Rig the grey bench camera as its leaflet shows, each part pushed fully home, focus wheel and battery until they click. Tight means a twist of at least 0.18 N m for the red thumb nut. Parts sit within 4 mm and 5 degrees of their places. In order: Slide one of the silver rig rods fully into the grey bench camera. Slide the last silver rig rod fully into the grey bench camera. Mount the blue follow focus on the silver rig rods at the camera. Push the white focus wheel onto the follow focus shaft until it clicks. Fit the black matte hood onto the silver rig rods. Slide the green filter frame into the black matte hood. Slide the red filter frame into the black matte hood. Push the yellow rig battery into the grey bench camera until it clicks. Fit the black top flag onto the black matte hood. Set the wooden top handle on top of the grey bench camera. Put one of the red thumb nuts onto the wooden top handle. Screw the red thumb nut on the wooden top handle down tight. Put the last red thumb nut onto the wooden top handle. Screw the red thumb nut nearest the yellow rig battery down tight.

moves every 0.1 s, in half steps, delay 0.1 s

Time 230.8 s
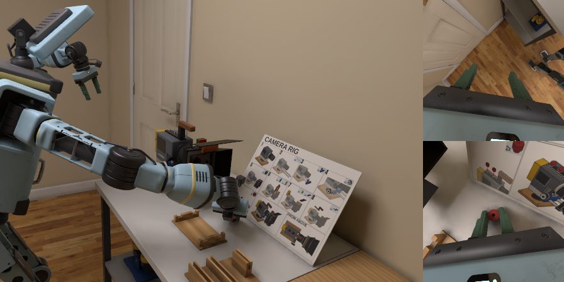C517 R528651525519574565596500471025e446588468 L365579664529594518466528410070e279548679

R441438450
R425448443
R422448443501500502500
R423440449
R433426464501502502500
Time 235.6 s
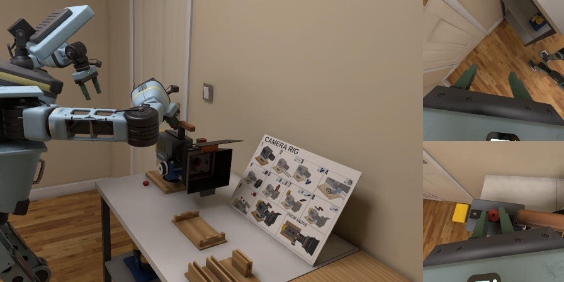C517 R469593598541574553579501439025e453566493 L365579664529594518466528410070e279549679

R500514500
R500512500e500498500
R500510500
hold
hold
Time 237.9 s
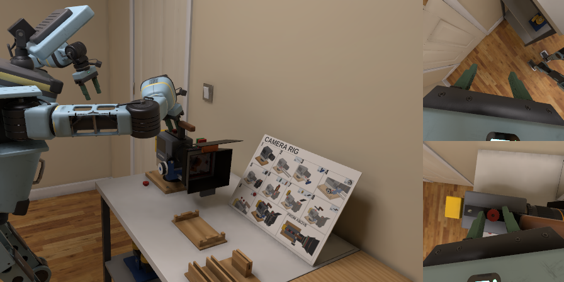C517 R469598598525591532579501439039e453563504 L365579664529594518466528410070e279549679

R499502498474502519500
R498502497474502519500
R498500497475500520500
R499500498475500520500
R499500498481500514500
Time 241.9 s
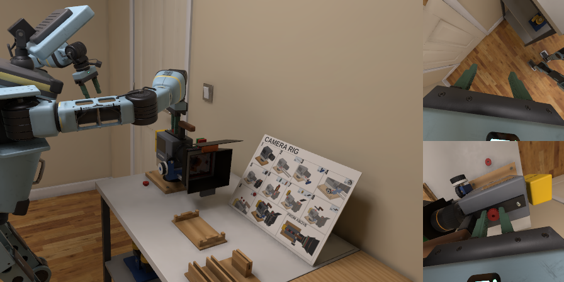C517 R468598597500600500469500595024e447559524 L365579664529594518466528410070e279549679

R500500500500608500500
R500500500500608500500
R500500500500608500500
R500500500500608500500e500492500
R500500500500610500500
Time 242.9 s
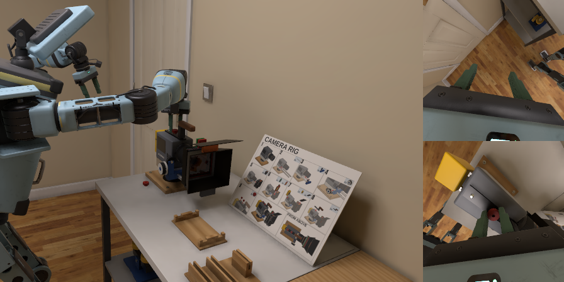C517 R468598597500600501599500483024e447558524 L365579664529594518466528410070e279549679

R500500500500610500500
R500500500500608500500
R500500500500608500500
R500500500500608500500
R500500500500610500500
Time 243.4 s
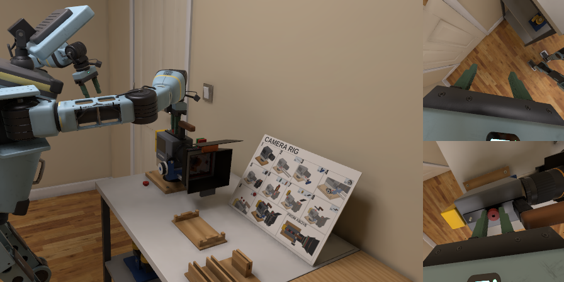C517 R468598597500600500536500407024e447558524 L365579664529594518466528410070e279549679

R500498500500608500500
R500498500500608500500
R500498500500608500500
R500498500500610500500
R500498500500610500500
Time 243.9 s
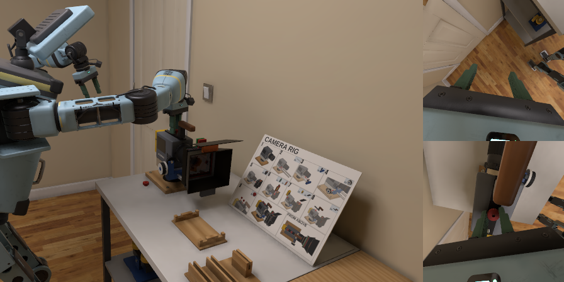C517 R468598597500600500439500421024e447558524 L365579664529594518466528410070e279549679

R500498500500608500500
R500498500500602500500
R500498500500564500500
hold
hold
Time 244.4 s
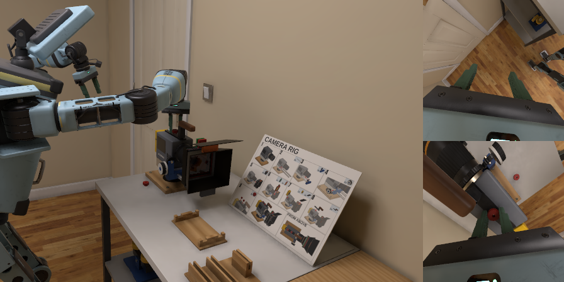C517 R468598597500600500400500498024e447558524 L365579664529594518466528410070e279549679

R500498500500500500500
R500498500500500500513
hold
hold
hold
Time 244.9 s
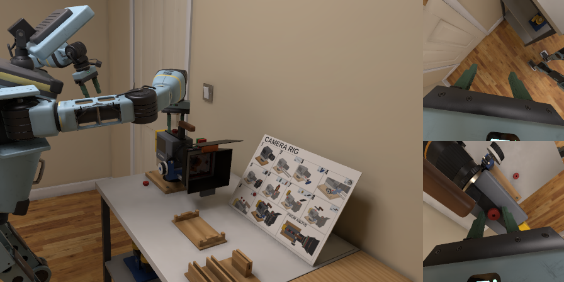C517 R468598597500600500400500499037e447558524 L365579664529594518466528410070e279549679

R500502500500492500500
R500502500500454500500
R500500500500414500500
R500500500500394500500
R500500500500390500500
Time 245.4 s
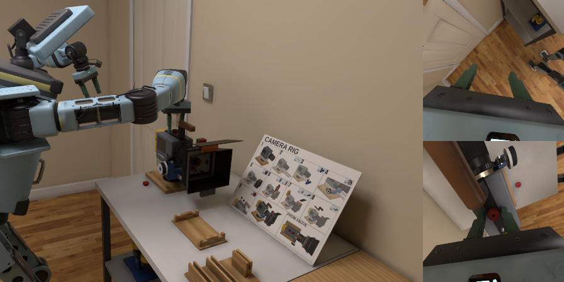C517 R468598597500600500410500456037e447558524 L365579664529594518466528410070e279549679

R500500500500390500500
R500500500500390500500
R500500500500390500500
R500500500500390500500
R500500500500390500500
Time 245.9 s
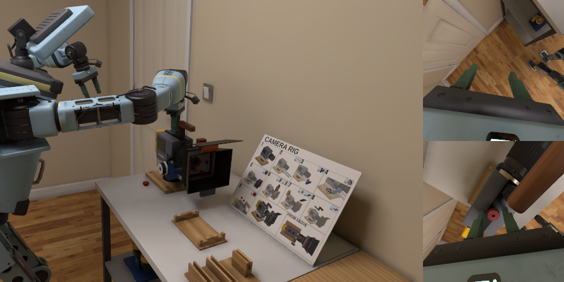C517 R468598597500600500492500400037e447558524 L365579664529594518466528410070e279549679

R500500500500390500500
R500500500500390500500
R498500501500390500500
R498500501500392500500
R500500500500392500500
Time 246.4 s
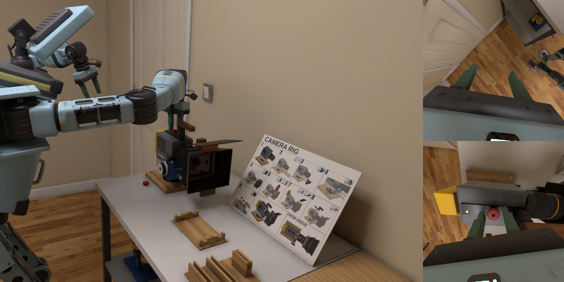C517 R468598597500600500582500443037e447559524 L365579664529594518466528410070e279549679

R500500500501390502500
R500500500501390502500
R502500499500390500500
R500500500500390500500
R500500500500390500500
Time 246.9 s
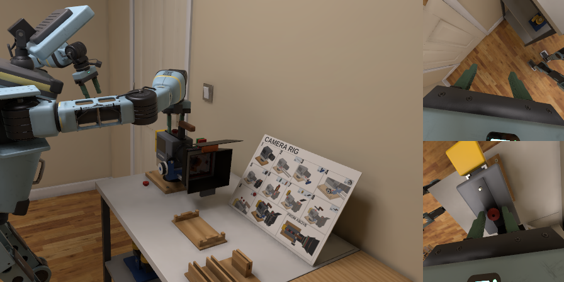C517 R468598597500600500591500542037e447559524 L365579664529594518466528410070e279549679

R500500500500390500500
R500500500500390500500
R500500500500390500500
R500500500500390500500
R500500500498390501500
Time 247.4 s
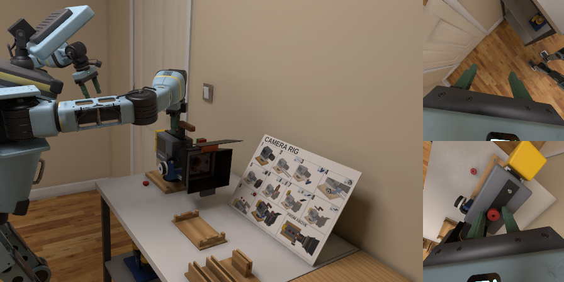C517 R468598597500600500510500600037e447559524 L365579664529594518466528410070e279549679

R500500500498390501500
R500500500500390500500
R500500500500390500500
R500500500500398500500
R500500500500436500500
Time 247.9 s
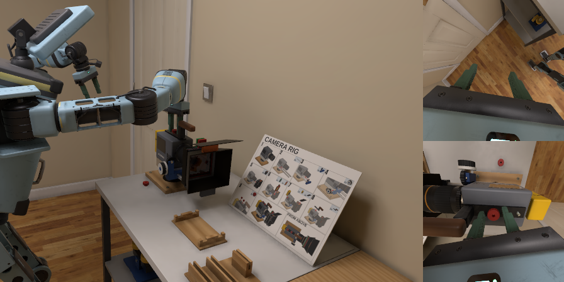C517 R468598597500600500419500559037e447559524 L365579664529594518466528410070e279549679

R500500500500476500500
hold
hold
R500500500500502500463
hold
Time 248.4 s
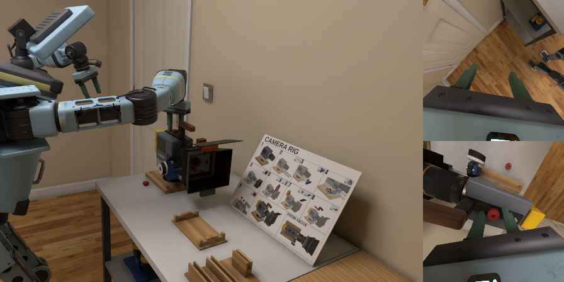C517 R468598597500600500409500542037e447559524 L365579664529594518466528410070e279549679

hold
hold
R500500500500508500500
R500500500500546500500
R500500500500588500500
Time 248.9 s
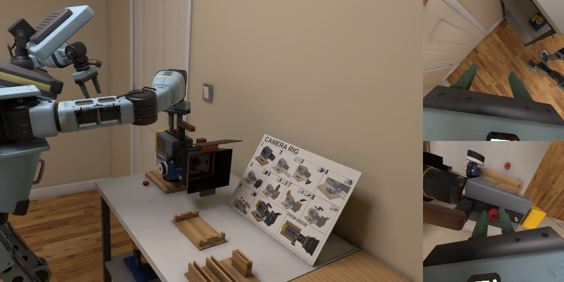C517 R468598597500600500413500549024e447559524 L365579664529594518466528410070e279549679

R500500500500606500500
R500500500500608500500
R500500500500610500500
R500500500500610500500
R500500500500610500500
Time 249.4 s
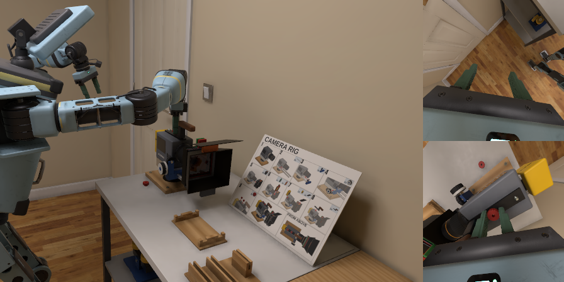C517 R468598597500600500494500600024e447559524 L365579664529594518466528410070e279549679

R500500500500610500500e499492498
R500500500500610500500
R500500500500610500500
R500500500499610498500
R500500500499610498500
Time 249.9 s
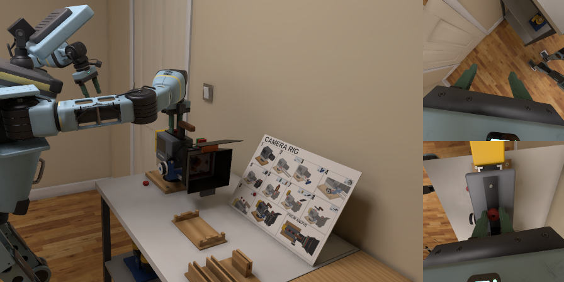C517 R468598597499600500583500556024e447558524 L365579664529594518466528410070e279548679

R500500500500610500500
R500500500500610500500
R500498500500610500500
R500498500499610498500
R500498500499610498500
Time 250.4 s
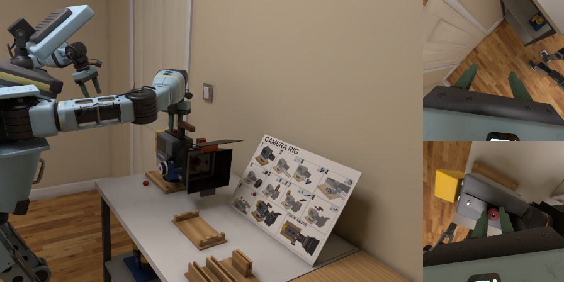C517 R468598597499600500590501457024e447558524 L365579664529594518466528410070e279548679

R500498500500610500500
R500498500500610500500
R500498500499610498500
R500498500499610498500
R500498500500610500500
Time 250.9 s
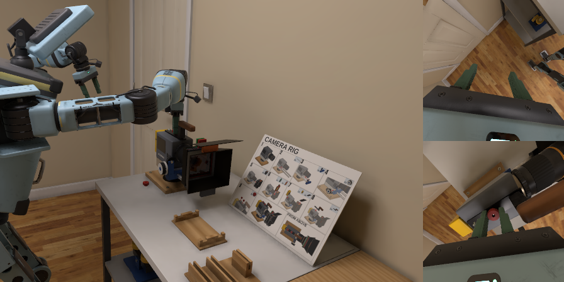C517 R468598597500600500508500400024e447558524 L365579664529594518466528410070e279548679

R500498500500610500500
R500498500499610498500
R500498500500610500500
R500498500500610500500
R500498500500610500500
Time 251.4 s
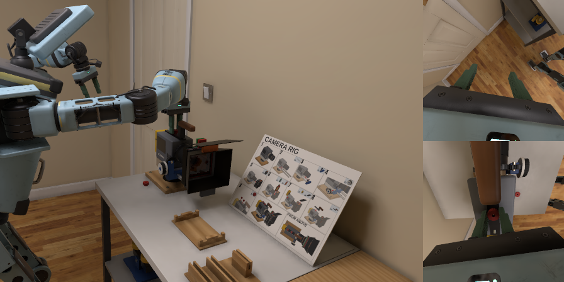C517 R468598597500600500418500442024e447558524 L365579664529594518466528410070e279548679

R500498500500602500500e500490500
R500498500500564500500
R500498500500524500500
hold
hold
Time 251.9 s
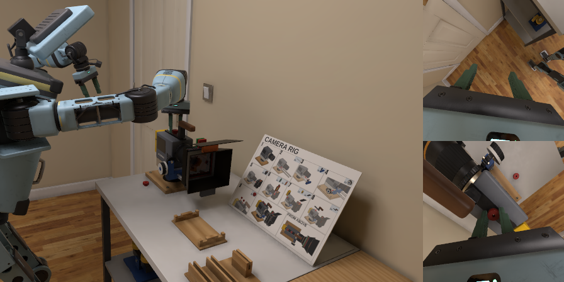C517 R468599597500600500400500499024e447557524 L365579664529594518466528410070e279549679

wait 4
R500496500
hold
hold
R500496500500500500513
hold
hold
hold
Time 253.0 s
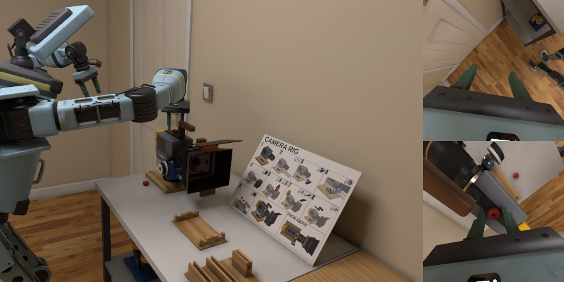C517 R468598597500600501400500499037e447557524 L365579664529594518466528410070e279548679

R500502500498474501500
R500502500500430500500
R498502501500400500500
R499500498500392500500
R500498500500390500500
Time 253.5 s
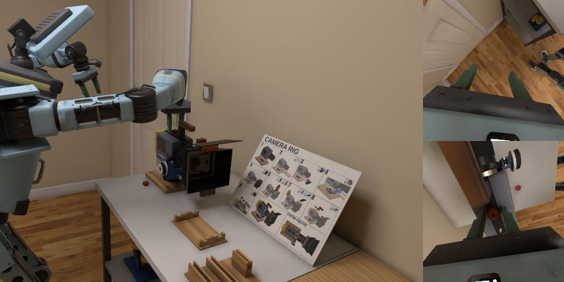C517 R468598597500600500415500447037e447557524 L365579664529594518466528410070e279549679

R500500500500390500500
R500500500500390500500
R500500500500390500500
R500500500500390500500
R500500500500390500500
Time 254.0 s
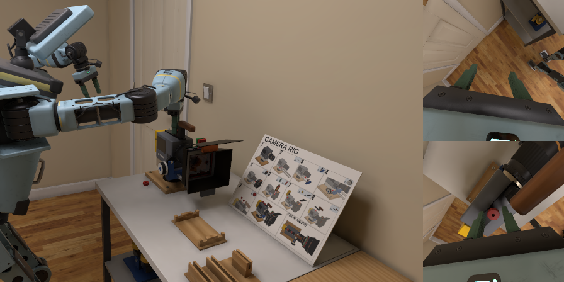C517 R468598597500600500503500400037e447558524 L365579664529594518466528410070e279549679

R500500500500390500500
R500500500500390500500
R500500500500390500500
R500500500500390500500
R500500500500390500500
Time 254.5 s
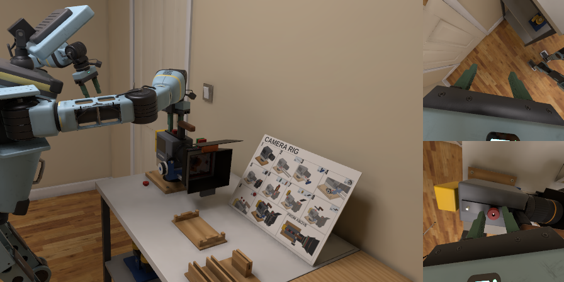C517 R468598597500600500588500452037e447558524 L365579664529594518466528410070e279549679

R500500500500390500500
R500500500500390500500
R500500500500390500500
R500500500500390500500
R500500500498390501500
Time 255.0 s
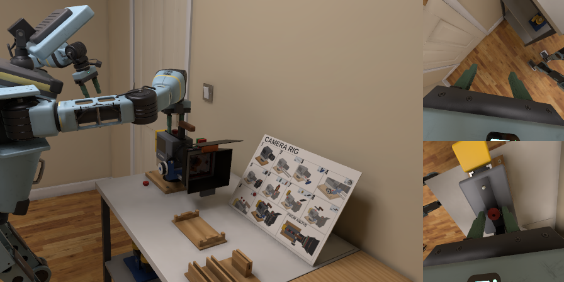C517 R468598597500600500586500552037e447558524 L365579664529594518466528410070e279549679

R500500500498390501500
R500500500500390500500
R500500500501390502500
R500500500501390502500
R500500500500390500500
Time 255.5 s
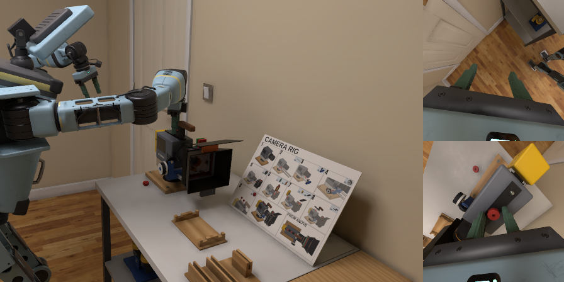C517 R468598597499600500499500600037e447559524 L365579664529594518466528410070e279549679

R500500500500390500500
R500500500500390500500
R500500500500390500500
R500500500500414500500
R500500500500458500500
